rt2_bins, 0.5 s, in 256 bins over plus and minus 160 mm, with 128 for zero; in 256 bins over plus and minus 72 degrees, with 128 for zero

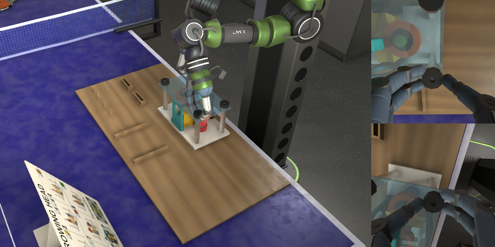R 316 4 146, -1 -1 -100, -95 -30 1, 23, tips 0 -21 145, 12 19 146, -12 19 146. L 414 203 146, 0 0 -100, 10 99 0, 22, tips 0 21 145, 12 -19 146, -12 -18 146. Base. Camera 948 938 901, -42 -62 -66, -84 54 2

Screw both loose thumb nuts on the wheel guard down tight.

0 127 127 128 128 128 33 243 128 133 127 128 125 127 128 125 127 129 127 128 128 128 32 241 128 128 128 128 128 129 128 127 129 128 128 128
